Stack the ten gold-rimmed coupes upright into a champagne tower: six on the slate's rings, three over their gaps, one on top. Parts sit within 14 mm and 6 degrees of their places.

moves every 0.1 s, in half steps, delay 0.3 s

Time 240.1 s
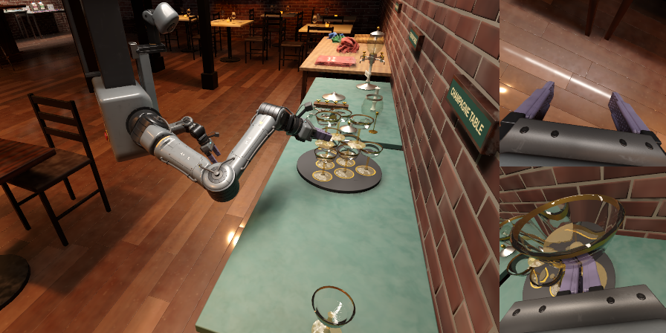C531 R578623508591539514516500401008e482625433 L452730644549587498492503400094e346683627

R507500514500498500500
hold
R501500502
hold
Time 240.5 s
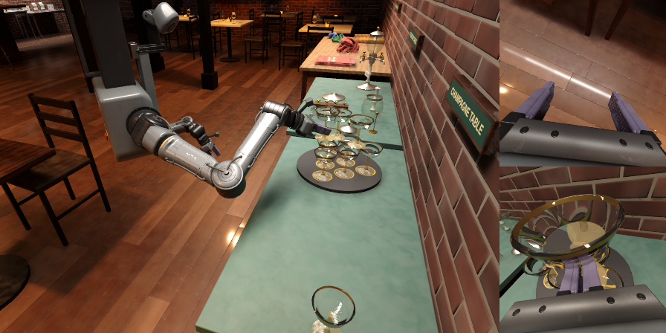C531 R579623514590539517518500402008e485627439 L452730644549587498492502400094e346683627

hold
R511506501
R522512503
R532520506
R536524507499500498500
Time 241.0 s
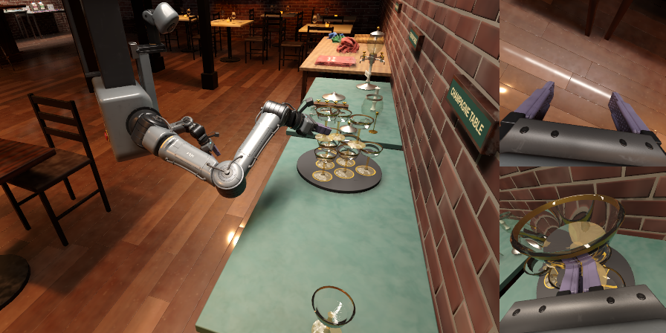C531 R580624515590539517518500402008e485627439 L452730644549587498492502400094e346683627

R536528507
R532530506
R523528505
R513522502
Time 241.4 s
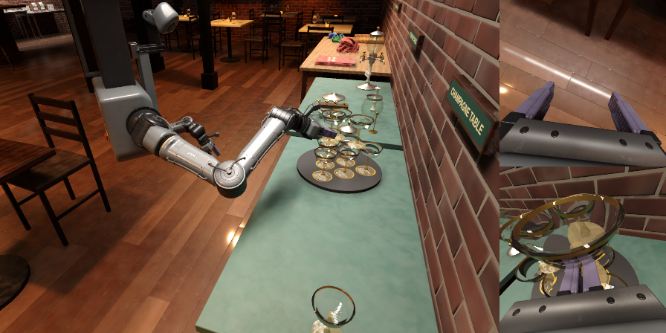C531 R589630516591539517518500402008e486629441 L452730644549587498492502400094e346683627

R506516500
R502512499
R500506500
hold
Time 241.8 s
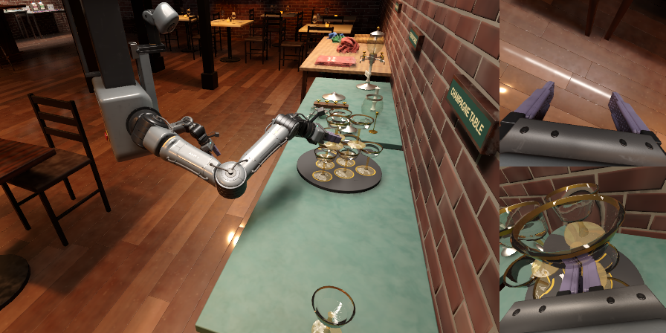C531 R592634517591539517518500402008e486630442 L452730644549587498492502400094e346683627

hold
R500500500500500500533
hold
hold
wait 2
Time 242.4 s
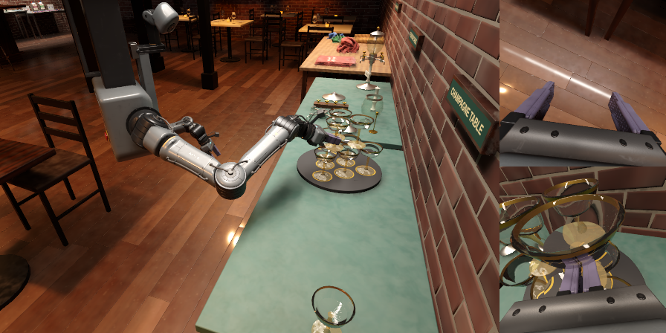C531 R592635517591539517518500402009e486630442 L452730644549587498492502400094e346683627

hold
R498500501
R490496497
R480492492500502500500
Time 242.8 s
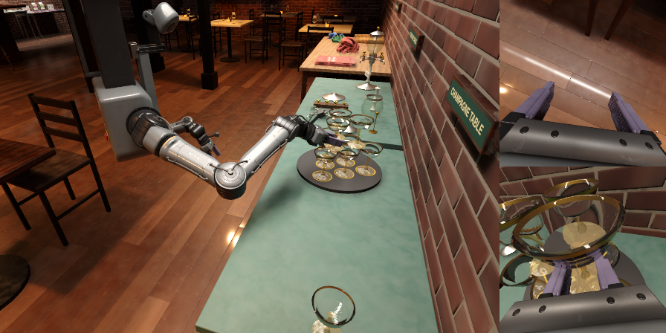C531 R591635517591539517518500402041e486630442 L452730644549587498492502400094e346683627

R464488481500506500500
R450486466500512500500
R440488442501522502500
R434492425501528502500
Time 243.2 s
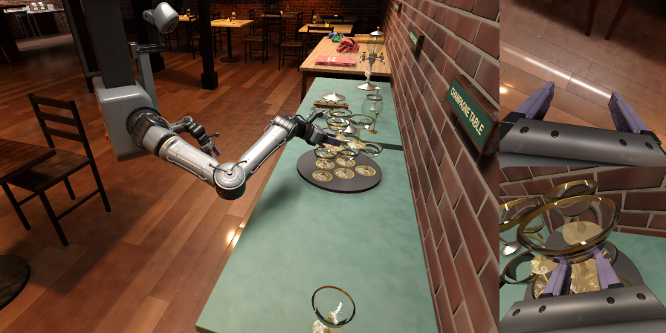C531 R587633515591539515516500401041e484630439 L452730644549587498492502400094e346683627

R438496411500530500500
R442502404500532500500
R447504400499528503500
R451506400499522503500e473462458
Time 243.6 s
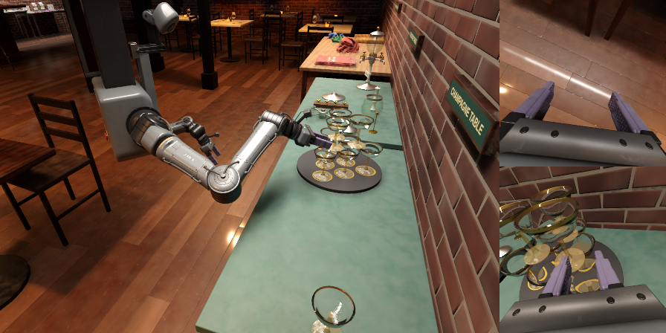C531 R575632502592539501501500400041e480628432 L452730644549587498492502400094e346683627

R452510396500516500500e442422425
R454514395500512500500e419392411
R460512408
R465510423501500502500
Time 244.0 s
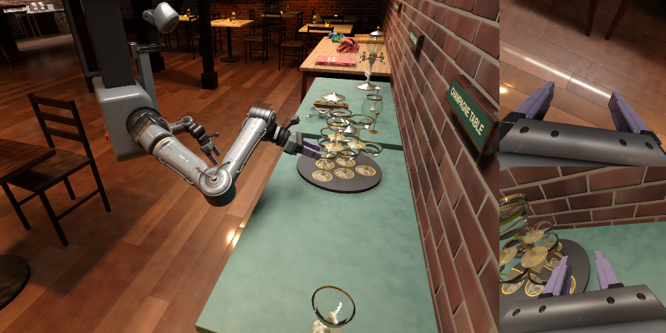C531 R563632481591539484482500402041e472618421 L452730645549587498492502400094e346683627

R468514424
R466514412501496502500e389366483
R464516402501494502500
R465516398500494500500
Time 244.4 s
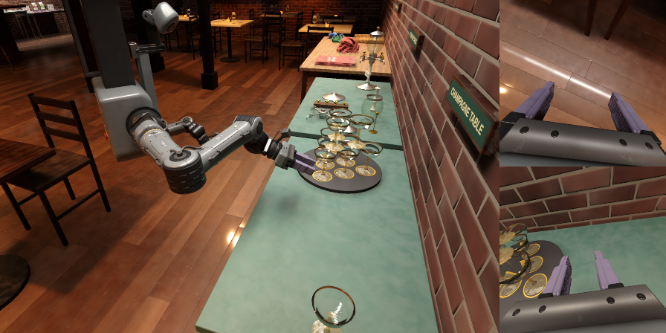C531 R554635461590539481479500402041e451589408 L452730644549587498492502400094e346683627

R468516399500494500500
R471516402
R473518402
R472520400499498498500
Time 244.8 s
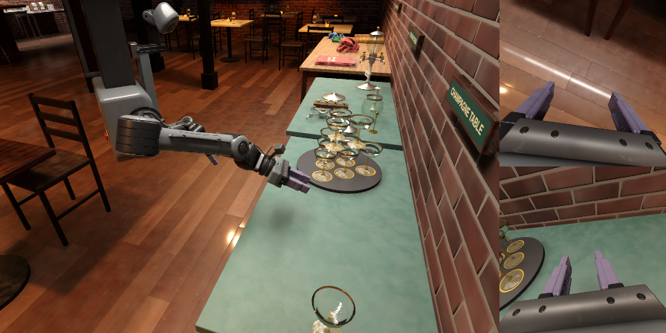C531 R546640437590540484483500401041e429569408 L452730644549587498492502400094e346683627

R472520400
R472522400500500500500
R474522399500502500500
R474522399500504500500
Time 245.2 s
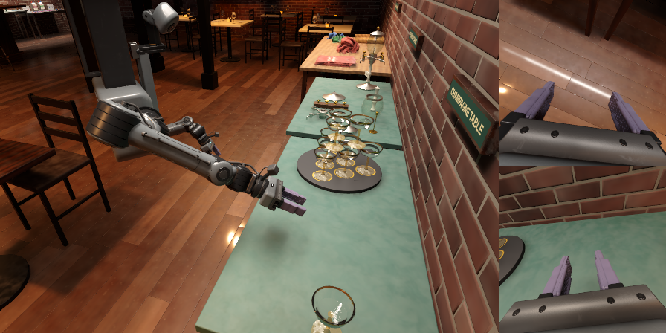C531 R540643417591540485484500401041e420566409 L452730644549587498492502400094e346683627

R474522399500506500500
R476522398500508500500
R478524398500510500500
R481526396500512500500
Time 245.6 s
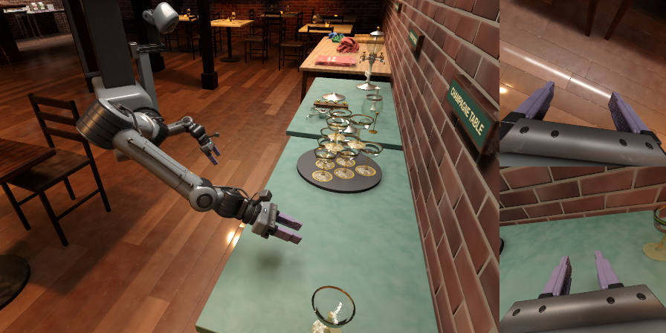C531 R534648395590540484482500402041e417567408 L452730644549587498492502400094e346683627

R488526396500514500500
R496526402500514500500e514536485
R501524411500514500500
R505520428500514500500
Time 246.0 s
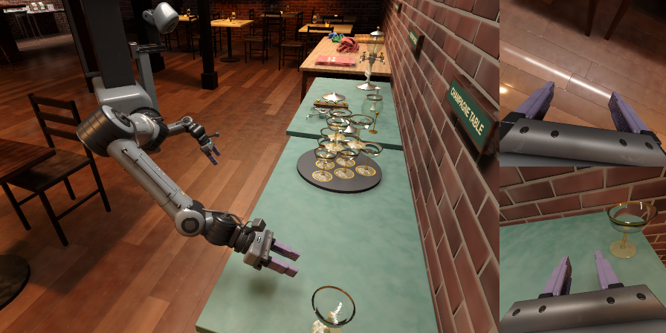C531 R529654372589540477475500403041e419572406 L452730644549587498492502400094e346683627

R506516449500512500500
R506512468500508500500
R504506482
R502502493500502500500
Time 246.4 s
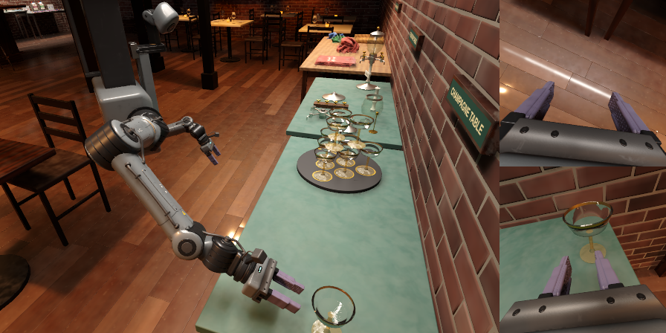C531 R530659354586540468465500406041e423579403 L452730644549587498492502400094e346683627

hold
hold
hold
R516508497
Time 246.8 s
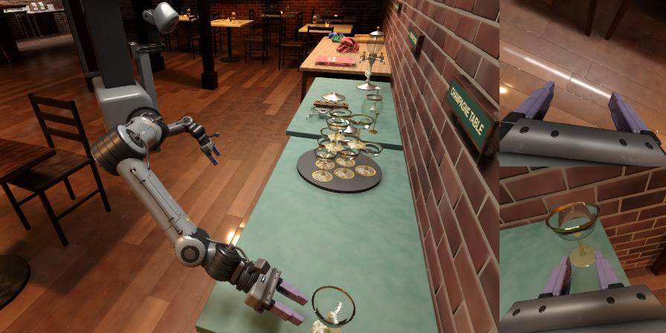C531 R531660350585540466463500407041e424580403 L452730644549587498492502400094e346683627

R533516491
R550522487
R557524482
R555524481
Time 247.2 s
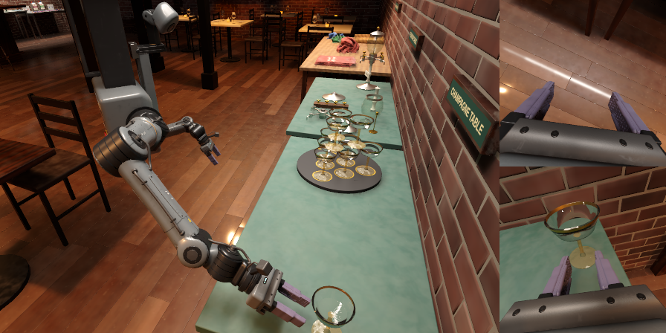C531 R534662349585540466463500407041e427583403 L452730644549587498492502400094e346683627

R545522483
R532516487
R521510493
R511504496
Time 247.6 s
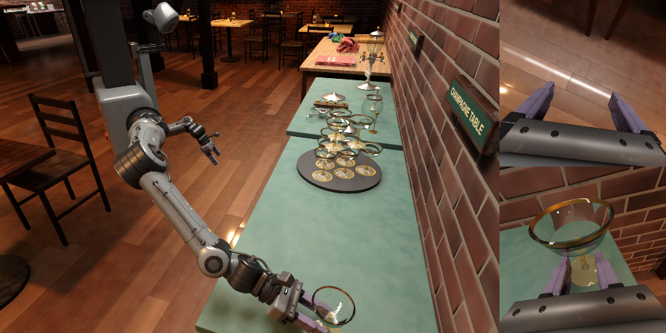C531 R547667345585540466463500407041e438592403 L452730644549587498492502400094e346683627

R504502499
hold
hold
R498500501500500500460
